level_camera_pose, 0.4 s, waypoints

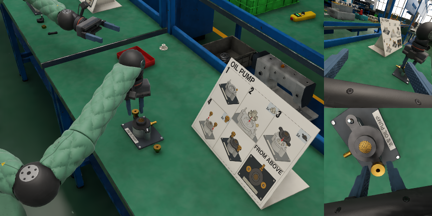R -109 890 1079, 0 100 -1, -97 0 -25, 33. L -226 736 1381, 87 7 -48, -48 -5 -88, 110. Camera 966, -1 63 78, 100 1 0
R473723520500600499403500475033 L444684595587507452452495412110

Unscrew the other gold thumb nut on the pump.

R472723520500600499403500475000
